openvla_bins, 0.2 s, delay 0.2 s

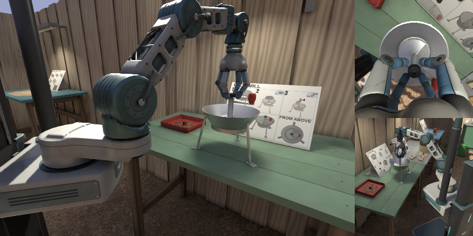R 221 -98 745, 2 96 28, 71 19 -67, 40, tips 0 -30 158, 30 0 158, 0 30 158, -29 0 157. Base. Camera 373, -1 -96 -29

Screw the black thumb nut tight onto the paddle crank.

128 128 128 127 48 104 64 128 128 128 128 128 128 128 128 128 128 128 128 128 128 128
